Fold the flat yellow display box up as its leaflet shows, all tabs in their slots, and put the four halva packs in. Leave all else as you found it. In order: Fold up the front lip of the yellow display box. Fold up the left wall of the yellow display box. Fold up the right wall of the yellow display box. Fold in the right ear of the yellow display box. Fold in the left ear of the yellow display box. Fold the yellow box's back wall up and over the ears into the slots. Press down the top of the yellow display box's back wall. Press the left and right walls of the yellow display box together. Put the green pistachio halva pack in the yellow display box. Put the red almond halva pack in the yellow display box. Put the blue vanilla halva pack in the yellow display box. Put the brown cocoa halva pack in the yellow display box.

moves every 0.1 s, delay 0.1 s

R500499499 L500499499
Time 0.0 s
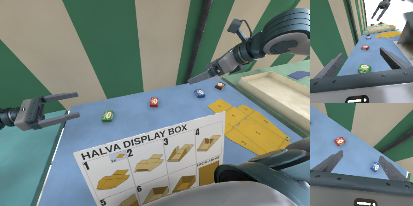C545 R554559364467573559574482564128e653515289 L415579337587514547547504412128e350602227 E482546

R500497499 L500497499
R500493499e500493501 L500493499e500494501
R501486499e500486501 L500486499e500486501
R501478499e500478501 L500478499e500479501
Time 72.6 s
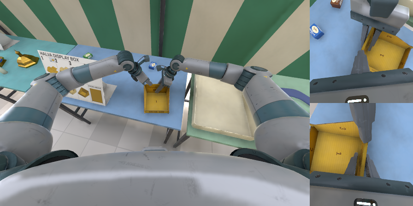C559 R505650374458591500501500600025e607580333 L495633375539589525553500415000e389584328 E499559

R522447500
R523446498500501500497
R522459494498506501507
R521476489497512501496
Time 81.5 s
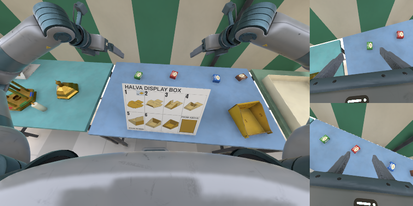C559 R561581381487577563598500521078e648549307 L443581381514577563598500479128e362559310 E499559

B508524496
B506519497
B504514498
B502508499
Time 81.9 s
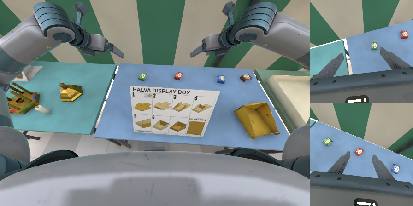C559 R561581381487577563598500521078e647549307 L443581381514577563598500479128e361559310 E499559

hold
hold
hold
hold
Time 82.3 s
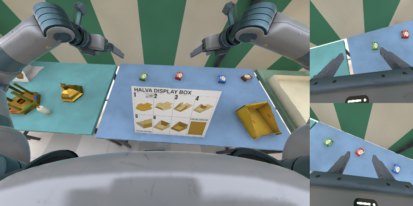C559 R560581381487577563598500521078e646549308 L443581381514577563598500479128e359559311 E499559

hold
hold
hold
hold
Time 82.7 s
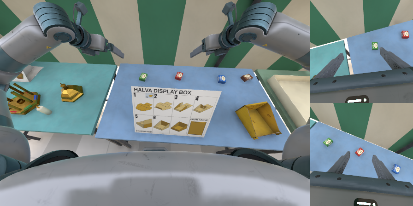C559 R560581381487577563598500521078e646549308 L443581381513577563598500479128e360559311 E499559

E499499
E484489
E456471
E425452
E408441
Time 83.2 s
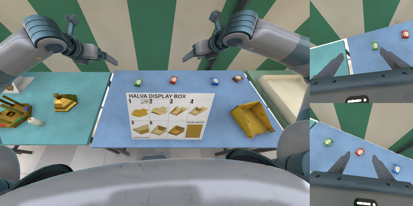C553 R539583386478577560594500535078e634550326 L423582369504577564600500494128e350560287 E491554

E413444
E439460
hold
hold
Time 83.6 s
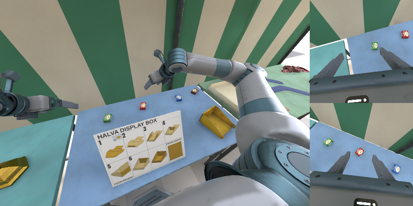C542 R494585387461577551580500561078e603553358 L388585337485577563597500523128e342563238 E474543

hold
hold
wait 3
Re501493500
Re502485499 Le500500501
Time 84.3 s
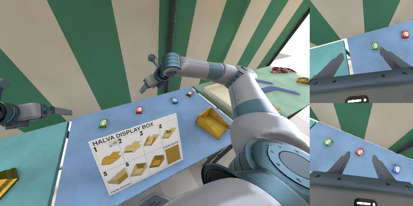C541 R490586387460577550578500563078e599553360 L385585334484577562597500525128e342563234 E473542

Re503477499 Le500499501
Re503474498
Re502475498
Re502473497
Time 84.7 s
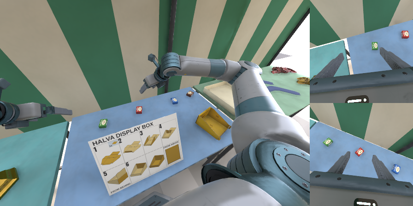C541 R490586387460577550578500562078e601547359 L385585334484577562597500525128e342563234 E473542

Re502474497
Re500475497
Re499475497
Re499476497
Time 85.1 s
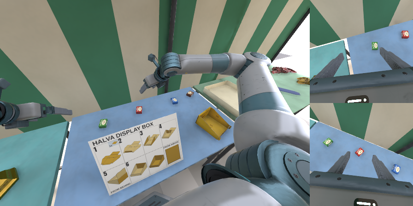C541 R490586387460577550578500562078e602536358 L385585334484577562597500525128e342563234 E473542

hold
hold
hold
hold
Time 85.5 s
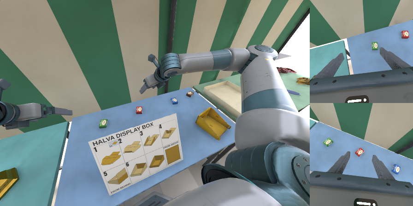C541 R490586387460576550578500563078e602532357 L385586334484577562597500525128e342563234 E473542

R485507500499502500500 L483499486500496500500
R471514502499504500500 L466499472500491500500
R460520502499506499500e447500522 L452500462500488500500
R458519502499506499500 L449500459500487500500
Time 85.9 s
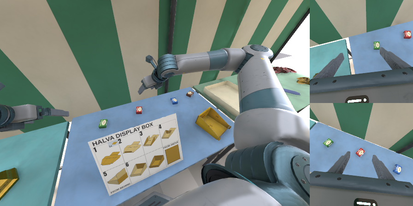C541 R486588387461577550579501561078e596532360 L380585331481577561596500529128e340563228 E473542

R462518501499506499500 L449500459500487500500
R467517500499505500500 L450498459500486500500
R469517498499505500500 L451499459500486500500
R468519496499506500500 L454498461500487501500
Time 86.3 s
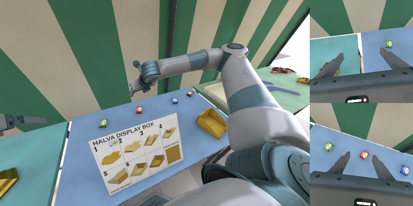C541 R473595389465578552583500555078e580533366 L363586317472577558590500544128e339560210 E473542

R464521495499506500500e448509509 L467499472500491501500
R461523493499507499500
R458525493499507499500
R457528491498508499500
